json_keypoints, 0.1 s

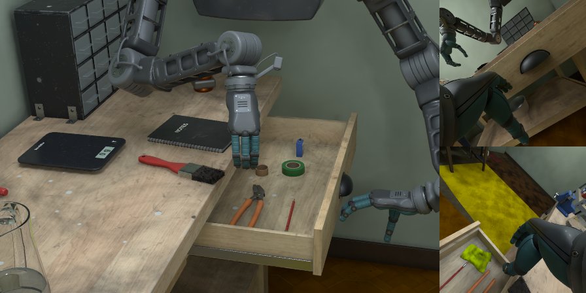R 445 90 965, -19 -6 -98, 94 29 -20, 47, tips 15 16 124, 21 78 125, 4 78 125, -12 78 121. L 280 325 720, 1 -48 -88, -1 88 -48, 96, tips 15 12 123, 21 -106 124, 4 -106 125, -13 -107 122. Camera 1731 454 1637, -85 -29 -44, -30 95 -4
{"right": {"points": [467.8, 96.7, 1082.4, 413.5, 80.4, 971.4, 476.6, 99.6, 958.1], "thumb": [15.1, 15.8, 124.1], "index": [20.9, 77.7, 125.1], "middle": [4.2, 78.4, 125.5], "ring": [-12.3, 78.1, 121.5]}, "left": {"points": [278.6, 383.2, 825.2, 279.3, 376.2, 692.1, 280.6, 274.6, 748.0], "thumb": [15.0, 12.0, 123.1], "index": [21.1, -105.7, 124.2], "middle": [4.0, -106.2, 125.3], "ring": [-12.5, -106.9, 121.5]}}

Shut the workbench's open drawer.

{"right": {"points": [467.6, 97.1, 1082.0, 413.4, 80.8, 971.0, 476.4, 100.0, 957.7], "thumb": [15.0, 15.9, 124.1], "index": [20.9, 77.4, 125.0], "middle": [3.5, 79.2, 124.9], "ring": [-11.9, 77.3, 121.8]}, "left": {"points": [278.6, 380.0, 825.1, 279.3, 373.0, 692.0, 280.6, 271.4, 747.9]}}
